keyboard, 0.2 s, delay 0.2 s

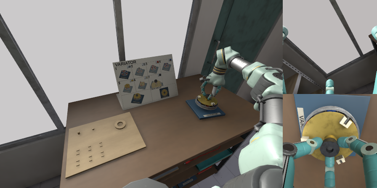R 406 442 591, -2 100 -3, 28 3 96, 29, tips 0 -23 147, 20 11 147, -19 11 146. L -525 133 43, -31 7 95, 95 5 31, 142, tips 0 82 147, 71 -41 147, -71 -41 147. Base. Head -30 36. Camera 546, 0 59 81, 100 0 0

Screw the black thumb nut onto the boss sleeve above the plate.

R> w1 q21 z11 thumb 0 -3 0 index 3 2 0 middle -3 2 0
